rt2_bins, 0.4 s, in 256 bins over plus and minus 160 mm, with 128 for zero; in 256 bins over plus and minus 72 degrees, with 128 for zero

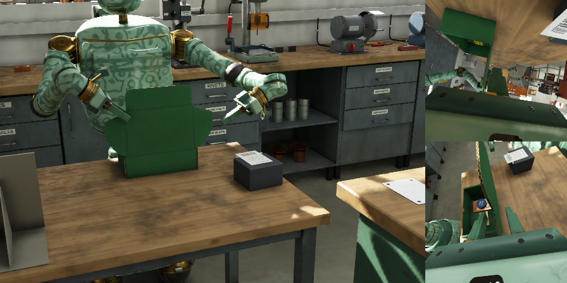R 607 -110 218, 2 77 -64, 100 -3 0, 40. L 638 215 171, -4 -86 -51, 100 -5 -1, 0. Base. Camera 2147 -378 644, -89 32 -32, 35 94 -2

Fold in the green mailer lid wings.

0 129 137 120 128 128 128 254 129 99 128 128 128 128 255 128 128 128
